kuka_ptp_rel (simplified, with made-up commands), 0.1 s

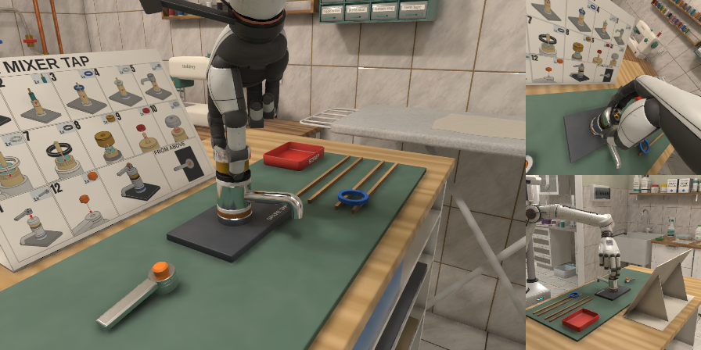R joints -44 22 79 -62 85 61, 601 358 124, 0 2 -100, 85 -52 -1, 53, tips 21 29 177, 33 104 178, 9 104 178, -14 57 94, -30 55 84. Torso joints 367. Camera 181 697 296, 68 -65 -35, -69 -72 -2

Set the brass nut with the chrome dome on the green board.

PTP_REL {A1 -0.27, A2 3.69, A3 -5.58, A4 -3.53, A5 9.09, A6 1.52}
GRIP(53.8)
